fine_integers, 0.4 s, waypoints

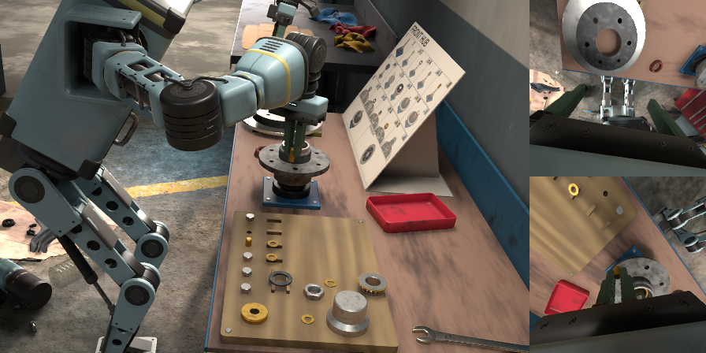R 455 -294 134, -1 -1 -100, -85 52 1, 10. L 420 227 209, -23 -27 -94, 5 -96 26, 110. Base. Camera 346 -1474 654, 4 89 -45, 100 -1 7
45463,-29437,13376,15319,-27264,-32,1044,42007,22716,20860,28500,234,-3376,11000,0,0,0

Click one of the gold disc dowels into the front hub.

46884,-27251,14176,15379,-27372,-22,3,42060,22729,20806,28492,234,-3368,11000,4,-13,-1
